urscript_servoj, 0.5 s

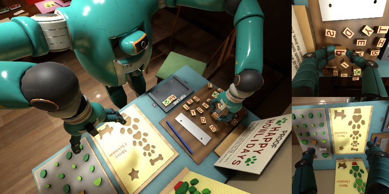R joints 114 90 -91 121 111 -86 -38, 372 -289 264, 0 0 -100, 0 100 0, 126, tips 0 -75 146, 12 74 147, -12 74 147. L joints 100 45 -100 77 -76 68 -134, 547 153 83, 0 0 -100, -100 5 0, 26, tips 0 22 146, 12 -21 147, -12 -21 147. Torso joints 477. Base. Camera 561 -256 664, -43 32 -85, 63 78 -3
servoj([1.9824, 1.5780, -1.5801, 2.1130, 1.9363, -1.4954, -0.6621]) # right
rq_move(0) # right
set_thumb([0.000, -0.075, 0.146]) # right
set_index([0.012, 0.074, 0.147]) # right
set_middle([-0.012, 0.074, 0.147]) # right
servoj([1.7425, 0.7886, -1.7367, 1.3400, -1.3320, 1.1847, -2.3445]) # left
rq_move(203) # left
set_thumb([0.000, 0.022, 0.146]) # left
set_index([0.012, -0.021, 0.147]) # left
set_middle([-0.012, -0.021, 0.147]) # left
set_torso([0.477])
set_base([0.000, 0.000, 0.0000])

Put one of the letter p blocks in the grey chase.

servoj([1.9814, 1.5769, -1.5807, 2.1129, 1.9357, -1.4948, -0.6616]) # right
servoj([1.8270, 0.9380, -1.8126, 1.9488, -1.4956, 1.0829, -1.8283]) # left
rq_move(232) # left
set_thumb([0.000, 0.016, 0.144]) # left
set_index([0.012, -0.016, 0.146]) # left
set_middle([-0.012, -0.016, 0.146]) # left
set_base([0.000, 0.000, -0.0001])
